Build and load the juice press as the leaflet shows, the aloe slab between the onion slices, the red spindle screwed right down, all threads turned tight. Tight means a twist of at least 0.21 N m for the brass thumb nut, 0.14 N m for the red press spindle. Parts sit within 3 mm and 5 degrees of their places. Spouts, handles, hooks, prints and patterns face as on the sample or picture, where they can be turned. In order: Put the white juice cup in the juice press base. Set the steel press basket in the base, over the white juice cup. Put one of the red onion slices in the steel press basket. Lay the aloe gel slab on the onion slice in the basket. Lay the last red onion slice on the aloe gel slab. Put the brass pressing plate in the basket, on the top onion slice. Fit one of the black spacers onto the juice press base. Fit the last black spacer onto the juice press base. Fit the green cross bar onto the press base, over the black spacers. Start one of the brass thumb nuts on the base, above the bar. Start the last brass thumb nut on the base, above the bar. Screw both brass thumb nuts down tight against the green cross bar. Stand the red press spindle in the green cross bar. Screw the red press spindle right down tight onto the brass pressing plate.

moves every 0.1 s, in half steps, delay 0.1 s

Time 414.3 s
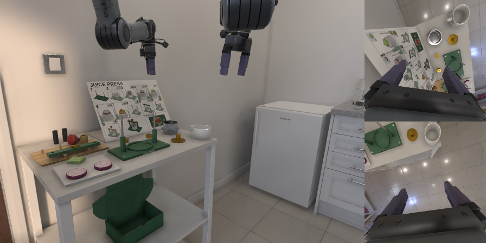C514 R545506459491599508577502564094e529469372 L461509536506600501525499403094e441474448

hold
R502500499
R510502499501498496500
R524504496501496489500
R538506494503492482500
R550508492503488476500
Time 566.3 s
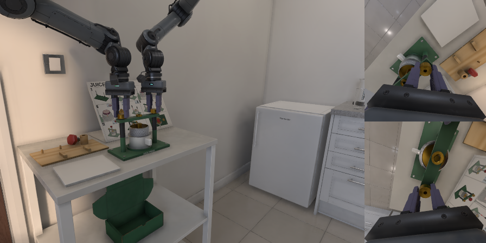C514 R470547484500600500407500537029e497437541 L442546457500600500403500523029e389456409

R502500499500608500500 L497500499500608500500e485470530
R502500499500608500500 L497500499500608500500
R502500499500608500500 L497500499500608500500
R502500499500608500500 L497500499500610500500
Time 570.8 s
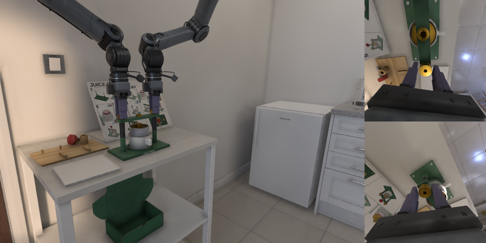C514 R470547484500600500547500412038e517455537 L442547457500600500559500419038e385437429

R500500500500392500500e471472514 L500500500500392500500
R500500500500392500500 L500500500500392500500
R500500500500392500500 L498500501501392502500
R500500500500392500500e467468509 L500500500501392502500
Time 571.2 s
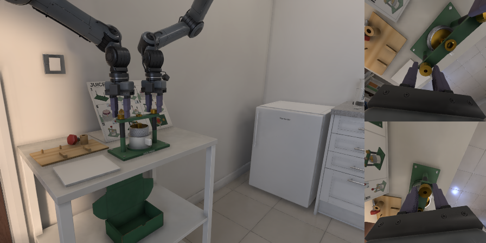C514 R470547484500600500597500474038e510449540 L442547457500600500599500488038e385445420

R500500500500390500500 L502502499500392500500
R498500501500392500500 L500500500500392500500
R502500499500392500500 L500500500500392500500
R502500499500392500500e463466502 L500500500500392500500
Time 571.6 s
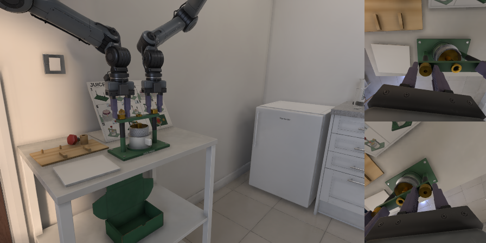C514 R470547484500600500585500553038e503443541 L442547457500600500576500564038e387451413

R500500500500392500500 L500500500500392500500
R498498501500392500500 L500500500500392500500
R500498500500392500500e478480499 L500500500501392502500
R500500500500392500500e496496501 L500500500501392502500e514518485
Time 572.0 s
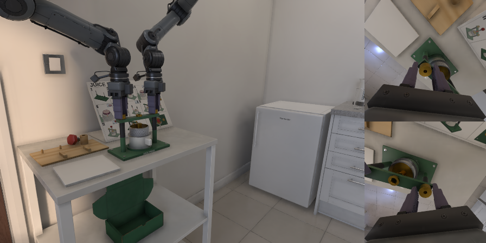C514 R470547484500600500519500598038e495435541 L442547457500600500505500600038e390457407

R500500500500392500500e503500501 L500500500500392500500e503504497
R500500500500392500500e500500500 L500500500500392500500e496494508
R500500500500392500500e500498500 L501500502500392500500e497496505
R500500500500390500500e498498501 L501500502500390500500e501500502
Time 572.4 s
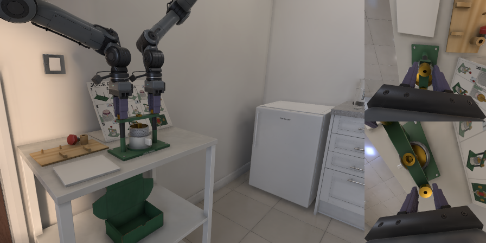C514 R470547484500600500441500581038e494435541 L442547457499600500431499572038e391459405

R500500500500392500500e500498500 L500500500500390500500e503504497
R500500500500392500500e504504501 L500500500500392500500e501502497
R500500500500392500500 L501502497500392500500e498498501
R500500500500392500500 L500500500500394500500e499500498
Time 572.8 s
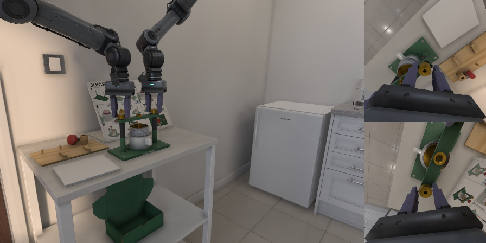C514 R470547484500600500401500512038e494435541 L442547457500600500400500498038e392459405

R498500501500402500500e468472492 L498498501500402500500
R500500500500416500500 L500500500500414500500
R502500499500434500500 L502502499500434500500
R500500500500452500500e461468484 L500500500500454500500
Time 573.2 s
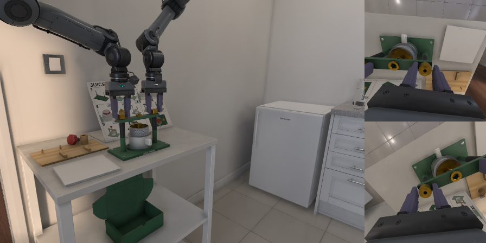C514 R470547484500600500416500446038e488429539 L442547457500600500425500434038e393461403

R500500500500474500500 L500500500500476500500
Re485486494
hold
hold
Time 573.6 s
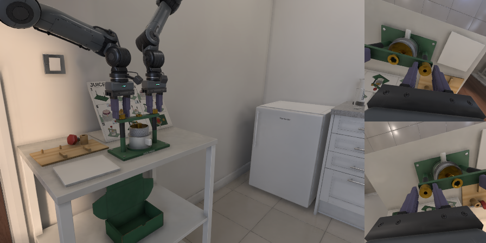C514 R470547484500600500426500432038e482425537 L442547457500600500436500423038e394463402

R498500501500502500462 L500500500500500500462
hold
R500500500500500500500
hold
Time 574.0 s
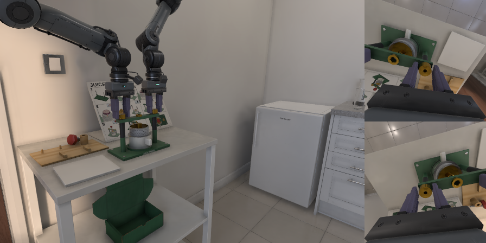C514 R470547484500600500426500433038e482424537 L442547457500600500436500423031e394463402

hold
hold
R500500500500502500500 L500500500500502500500
R500500500500518500500 L500500500500516500500
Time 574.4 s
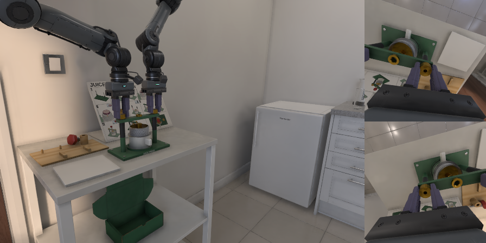C514 R470547484500600500426500433029e482424537 L442547457500600500436500423029e395463402

R500500500500536500500 L500500500500536500500e488488508
R500500500500558500500 L500500500500558500500
R500500500500576500500 L499500498500576500500
R500500500500592500500e550542517 L499500498500592500500
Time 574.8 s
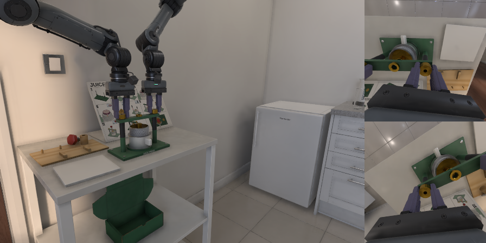C514 R470547484500600500408500461029e485427538 L442547457500600500414500449029e393461404

R500500500500602500500e563552519 L499500498500604500500
R500500500500608500500 L499500498500608500500
R500500500500608500500 L497500499500608500500e482472527
R500500500498608501500 L497500499500608500500
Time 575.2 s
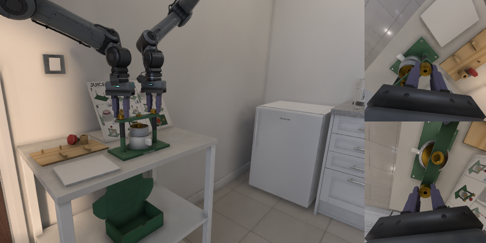C514 R470547484500600500407500537029e496437541 L442547457500600500403500523029e390457409

R502500499498608501500 L497500499500608500500
R502500499500608500500 L497500499500608500500
R502500499500608500500 L497500499498610501500e488468534
R502500499500608500500 L497500499498608501500
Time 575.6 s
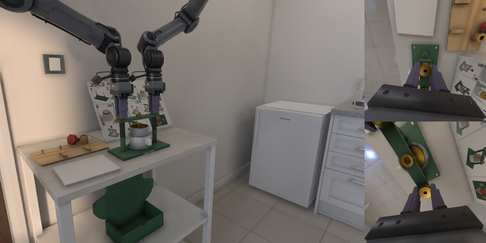C514 R470547484499600500464500593029e505444541 L442547457500600500451500587029e387451414

R502500499500608500500 L497500499500608500500
R502500499498608501500e525520494 L497500499500608500500e493466536
R502500499498608501500 L498500501500610500500
R502500499498608501500 L498500501501608502500
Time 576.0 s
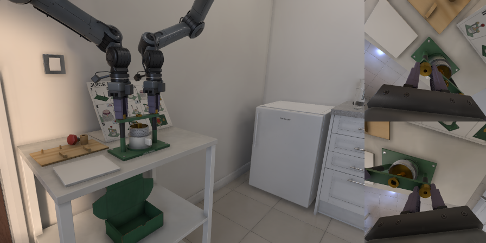C514 R470547484499600500543500590029e511450540 L442547457500600500531500595029e385444422

R502500499498608501500 L498500501501608502500
R501500497498608501500e525522487 L498500501501610502500e503462541
R501500497498610501500 L498500501501610502500e501472529
R501500497498608501500 L498500501501608502500e501484516
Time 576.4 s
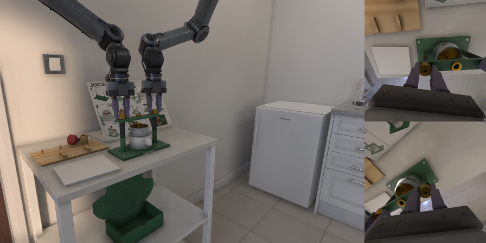C514 R470547484500600501595500530029e517455537 L442547456500600500591500542029e385436430

R501500497498608501500 L498500501500608500500e500494506
R501500497498610501500 L498500501500608500500e499500498
R501500497498608501500e517514488 L498500501500608500500e499500498
R499500498498608501500e502500499 L498500501500610500500e500500500
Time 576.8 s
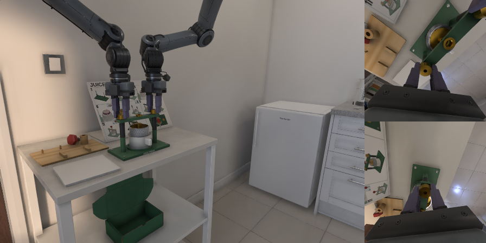C514 R470547484500600500587500450029e522461533 L442547456500600500593500463029e385435432

R499500498500608500500e501500502 L498500501500610500500e499502496
R499500498500608500500e501500502 L498500501500608500500e499498503
R499500498498610501500e499498503 L500500500500608500500e499494504
R499500498498610501500e503500501 L500500500500610500500
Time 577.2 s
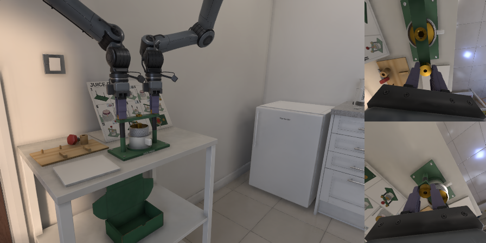C514 R470547484500600500523500403029e523461533 L442547457500600500536500407029e385435432

R500500500500606500500 L500500500500608500500
R500500500500598500500 L500500500500598500500
R500500500498586501500 L500500500500584500500
R500500500498566501500 L500500500500566500500
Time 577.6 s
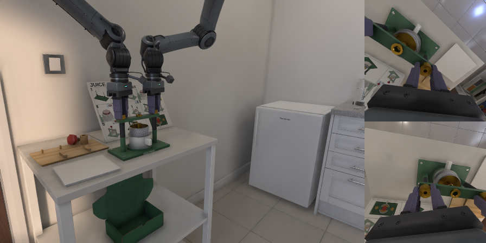C514 R470547484500600500449500414029e525463531 L442547457500600500461500408029e387429438

R500500500500548500500 L500500500500548500500
R500500500500526500500 L499500498500524500500
L499500498500508500500
hold
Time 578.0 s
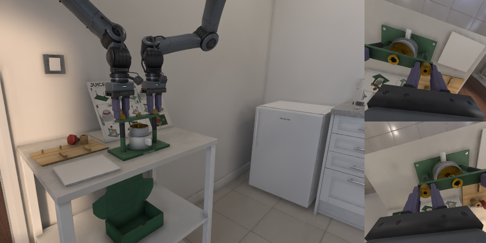C514 R470547484500600500426500433029e527466528 L442547457500600500436500423029e389426442

hold
R500500500500500500510 L499500498500498500510
R500500500500500500509 L499500498500498500509
hold
hold
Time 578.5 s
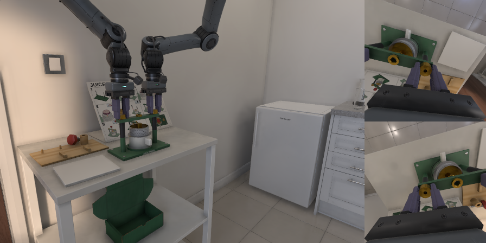C514 R470547484500600500426500433037e527466528 L442547457500600500436500423029e389426442

hold
hold
R500500500500490500500 L501500502500490500500
R500500500500474500500 L501500502500474500500
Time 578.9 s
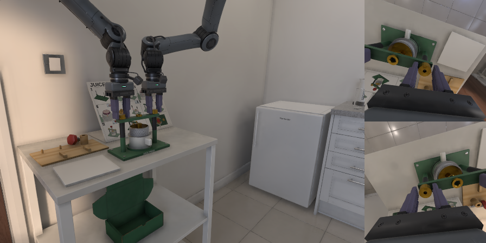C514 R470547484500600500426500432038e527465528 L442547456500600500437500423038e389426442

R500500500500452500500e490486514 L500500500500454500500
R500500500500432500500 L500500500500434500500
R498500501500416500500 L500500500500416500500
R499500498500402500500 L500500500500402500500
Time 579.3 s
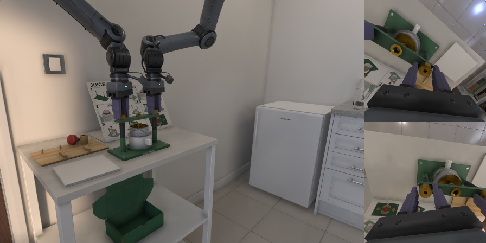C514 R470547484500600500460500408038e525463531 L442547457500600500473500404038e387429438

R499500498500394500500e476476523 L500500500500394500500
R500500500500392500500 L500500500500392500500
R501500502500392500500 L500500500500392500500
R502500499500392500500 L500500500500392500500
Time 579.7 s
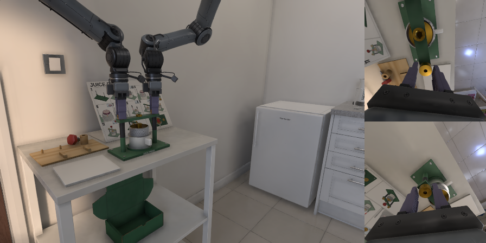C514 R470547484500600500538500407038e520458535 L442547457500600500550500413038e385436430

R500498500500392500500e472472518 L500500500500392500500
R498498501500392500500 L500500500501392502500
R498500501500392500500 L500500500501390502500
R502500499500392500500 L502500499500392500500
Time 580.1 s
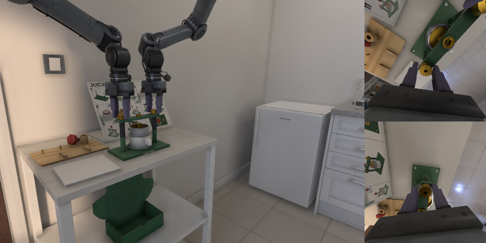C514 R470547484500600500593500464038e514453538 L442547457500600500597500478038e385444421

R500500500500392500500e468470511 L500502500500392500500
R500500500500392500500 L501502502500392500500
R500500500500392500500 L500500500500392500500
R500500500500392500500e464468506 L499500498501392502500
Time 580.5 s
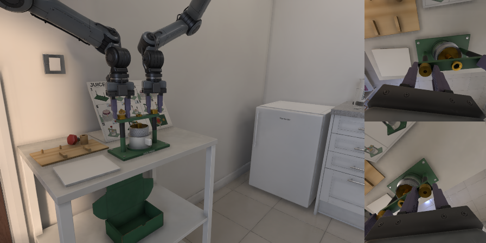C514 R470547484500600500590500544038e508447541 L442547457500600500583500556038e387451414

R498500501500392500500 L500500500501392502500
R500498500500392500500 L500500500500392500500
R500500500500392500500 L500500500500392500500
R500500500500392500500e459464497 L500500500500392500500
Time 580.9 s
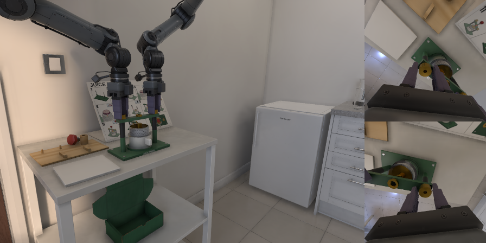C514 R470547484500600500529500596038e500440541 L442547457500600500515500599038e390457408

R500500500500392500500e474476498 L500500500500392500500e511512488
R500500500500390500500e494492500 L500500500500392500500e502502499
R500500500500392500500e500498500 L500500500500392500500e496496506
R498498501500392500500e503500501 L502500499500392500500e497496505
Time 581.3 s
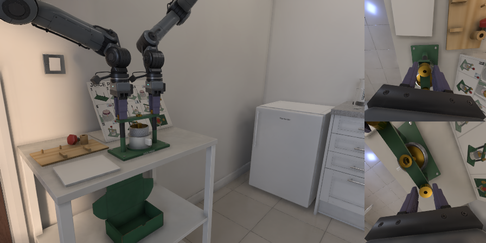C514 R470547484500600500449500586038e495435541 L442547457500600500438500579038e392460404

R498500501500392500500e500498500 L501500502500392500500e501500502
R500500500500392500500e496496499 L501500502500392500500e503504497
R500500500500392500500e500498500 L500500500500390500500e501504496
R500500500500392500500 L499500498500390500500e498498501
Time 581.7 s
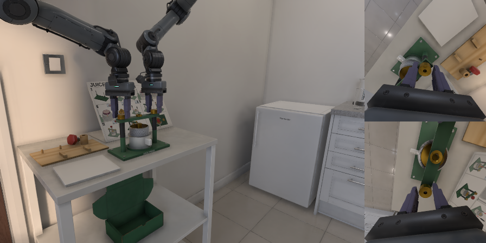C514 R470547484500600500402500522038e494435541 L442547457500600500400500508038e392460405

R500500500500398500500 L500500500500398500500e499500498
R500500500500406500500 L500500500500408500500
R502500499500424500500 L500500500500424500500
R501500497500444500500e469474489 L502500499500444500500
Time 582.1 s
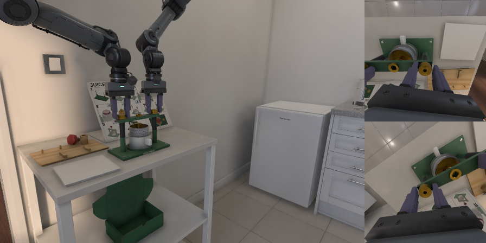C514 R470547484500600500413500450038e489430539 L442547457500600500421500439038e393461404

R500500500500464500500e460468482 L500500500500464500500
R501500502500484500500
L500500500
R500500500 L501500502500500500500
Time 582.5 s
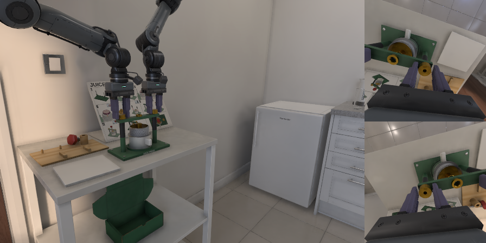C514 R470547484500600500426500432038e482425537 L442547456500600500436500423038e395463402

hold
hold
R500500500500500500462 L500500500500500500462
hold
hold
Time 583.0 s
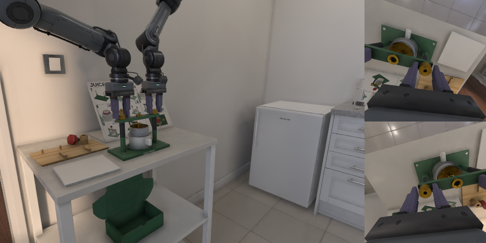C514 R470547484500600500426500432038e482425537 L442547457500600500436500423038e395463402

hold
hold
hold
hold
hold
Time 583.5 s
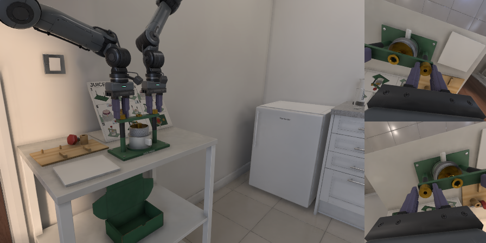C514 R470547484500600500426500432038e482425537 L442547457500600500436500423029e395463402

hold
hold
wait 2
R500500500500510500500 L499500498500510500500
R500500500500526500500 L499500498500526500500
